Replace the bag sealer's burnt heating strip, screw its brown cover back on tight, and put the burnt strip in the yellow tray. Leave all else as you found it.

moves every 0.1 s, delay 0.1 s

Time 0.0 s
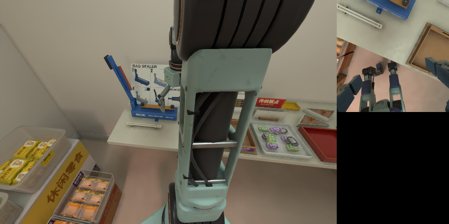C542 R511601374500600499584500554138e515503291

hold
B501501497
B503502488
B506503475
B509505462
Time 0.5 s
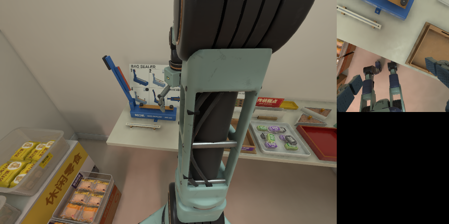C542 R511601374500600499584500554138e515503291

B512507451
B515509443
B517510434
B518510428
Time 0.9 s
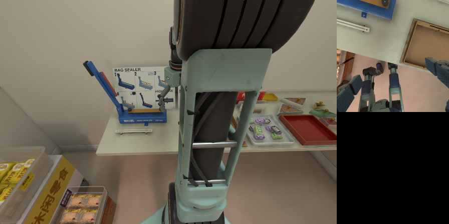C542 R511601374500600499584500554138e515503291

B519510424
B520510422
B520510422
B518510426
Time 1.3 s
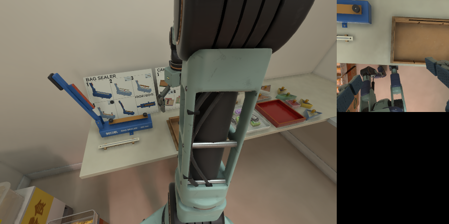C542 R511601374500600499584501554138e515503290

B517510431
B516509437
B514508446
B511506456
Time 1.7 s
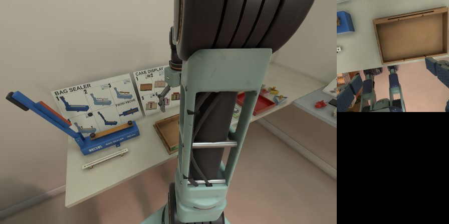C542 R511601374500600499584501554138e515503291

B508505467
B505503480
B502501492
hold
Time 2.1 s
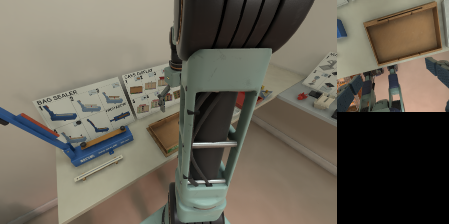C542 R511601374500600499584501554138e515503291

hold
hold
hold
hold
R491503501500521500460
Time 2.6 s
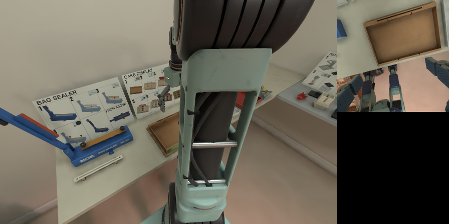C542 R511601374500600499584500554138e515503291

R480506501500543500460
R468510502500550500460
R459512502500550500460
R449515503500551500460
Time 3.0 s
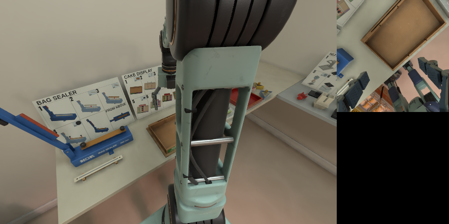C542 R501605375500600499600500498108e513504293

R442517504501551501460
R439518504501551501460
R440518503500551501464
R440518503500551501500
